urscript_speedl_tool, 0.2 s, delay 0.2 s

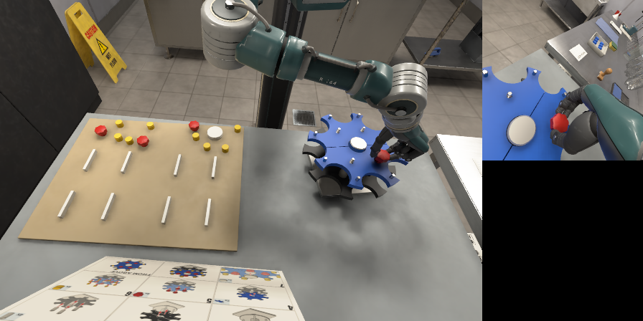R 370 454 362, -9 100 0, 99 9 9, 27, tips 16 25 124, 24 66 125, 7 67 125, -9 41 57, -21 40 52. Base. Camera 611, 3 81 59, 100 -4 0

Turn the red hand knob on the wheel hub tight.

speedl(in_tool([-0.001, -0.002, 0.001, 0.00, 0.14, 1.59]), a=5)
rq_move(223)
set_thumb([0.000, 0.000, 0.000])
set_index([0.000, 0.000, 0.000])
set_middle([0.000, 0.000, 0.000])
set_ring([0.000, 0.000, 0.000])
set_little([-0.002, 0.005, -0.004])
set_base([0.000, 0.000, 0.00])
